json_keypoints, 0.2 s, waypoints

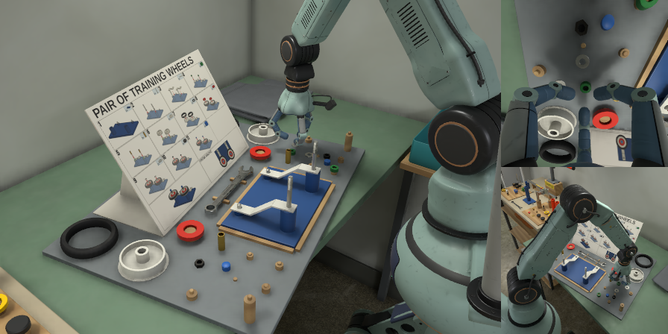R 375 -243 55, 0 0 -100, 37 93 0, 31, tips 0 -24 133, 20 12 133, -20 11 133. Base. Camera 35 789 644, 35 -77 -53, -91 -42 0
{"arm": {"points": [374.6, -243.0, 175.1, 365.6, -266.8, 55.1, 384.1, -219.7, 55.1], "thumb": [0.0, -23.6, 132.9], "index": [19.9, 11.6, 132.8], "middle": [-20.4, 11.5, 132.9]}, "base": [0.0, 0.0, 0.000]}

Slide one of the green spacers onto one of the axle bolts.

{"arm": {"points": [376.7, -241.2, 150.4, 367.7, -265.2, 30.4, 386.3, -217.8, 30.3], "thumb": [0.0, -24.3, 133.2], "index": [20.1, 11.8, 133.0], "middle": [-21.0, 11.6, 132.4]}, "base": [-0.1, 0.2, 0.000]}
